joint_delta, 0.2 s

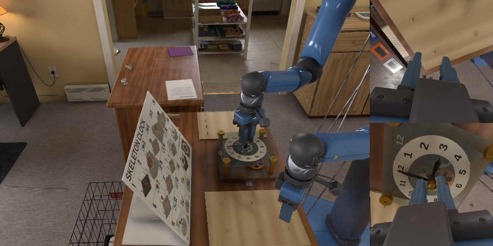R joints -37 14 93 0 -107 99, 428 49 112, 0 0 -100, -88 -48 0, 22. L joints 23 -6 113 0 -107 -60, 367 339 92, 0 0 -100, -60 -80 0, 35. Torso joints 759. Base. Camera 644 834 752, 0 -81 -58, -100 2 -2

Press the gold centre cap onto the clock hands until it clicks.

R500500503500498500507 B500500500
